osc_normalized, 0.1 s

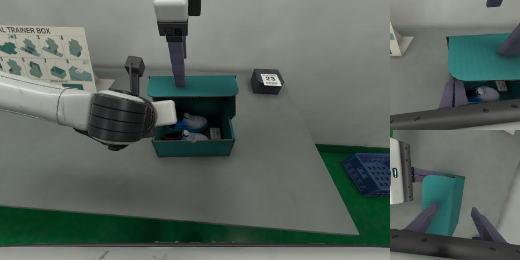R 508 36 283, 21 0 -98, 98 1 21, 90. L 464 112 157, 71 5 -70, 12 -99 5, 2. Base. Head 0 52. Camera 145 0 484, 62 0 -78, 0 -100 0

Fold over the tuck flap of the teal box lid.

[-0.002, 0.003, -0.047, 0.000, 0.000, 0.000, -0.41, 0.000, 0.000, 0.000, 0.000, 0.000, 0.000, 0.99, 0.000, 0.000, 0.000, 0.000, 0.000]
